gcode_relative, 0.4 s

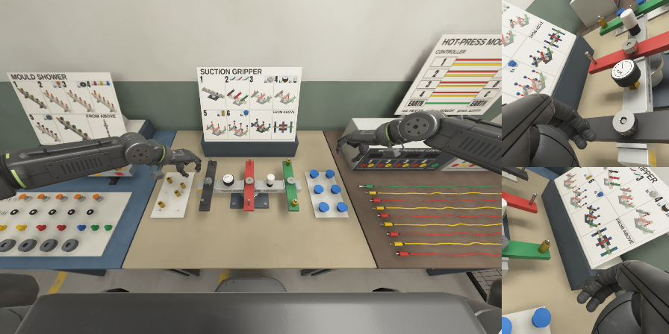R 508 -328 224, 0 1 -100, 77 64 0, 40, tips 13 13 105, 20 65 105, 5 66 105, -8 33 55, -18 32 50. L 486 213 158, 0 -1 -100, -64 77 -1, 27, tips 12 -20 105, 20 -59 105, 6 -60 105, -8 -34 55, -18 -32 50. Base. Head 0 52. Camera 128 -1 648, 61 0 -79, 0 -100 0

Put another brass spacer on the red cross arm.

T1 G91 G1 X0.0 Y0.3 Z0.1 A0.0 B0.0 C0.0 S40.2
T2 G91 G1 X16.7 Y57.3 Z-54.8 A0.2 B0.3 C-0.9 S26.9
